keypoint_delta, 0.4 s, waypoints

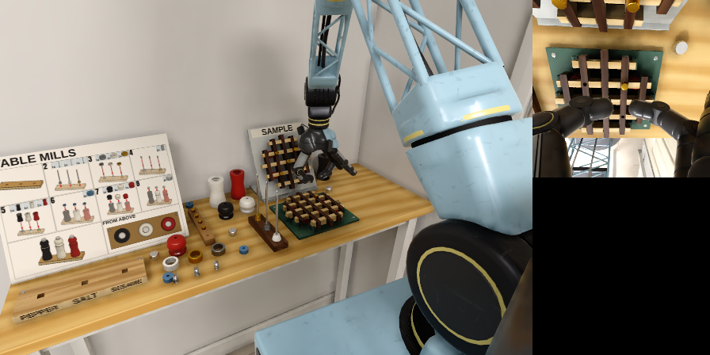R 152 445 881, 2 100 3, 91 -3 42, 18, tips 0 -22 158, 30 118 163, 0 19 160, -30 123 159. Base. Camera 547, 0 44 90, 100 1 0

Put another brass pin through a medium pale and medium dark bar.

R436427474505501501498501494t500500500i500503497m500500500r500502498
